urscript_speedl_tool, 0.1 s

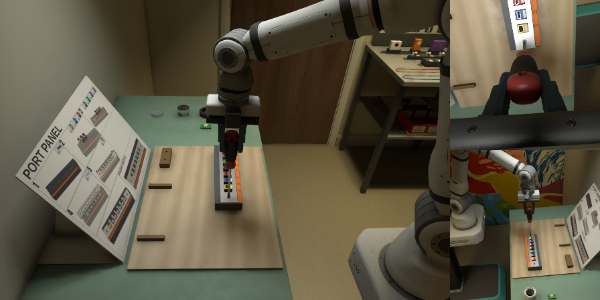R 28 459 623, 0 100 0, 100 0 -2, 31. Base. Camera 674, 2 60 80, 100 -3 0

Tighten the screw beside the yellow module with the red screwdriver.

speedl(in_tool([0.000, 0.000, 0.000, 0.00, 0.00, 0.73]), a=5)
rq_move(194)
set_base([0.000, 0.000, 0.00])
